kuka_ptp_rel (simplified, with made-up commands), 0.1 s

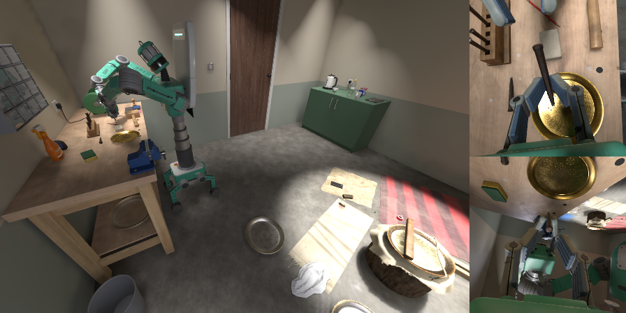R joints 127 29 54 100 -8 -44 105, 474 -27 1096, -14 76 -63, -98 -18 0, 30. L joints 129 31 55 114 -48 -30 -23, 460 41 1042, 11 -60 -79, -98 -17 -1, 10. Torso joints 290. Base. Camera 301 1504 1515, -42 -71 -57, -86 50 1

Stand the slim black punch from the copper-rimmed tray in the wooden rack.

R: PTP_REL {A1 -0.57, A2 -0.76, A3 0.02, A4 0.23, A5 0.11, A6 1.17, A7 -0.16}
L: GRIP(0.0)
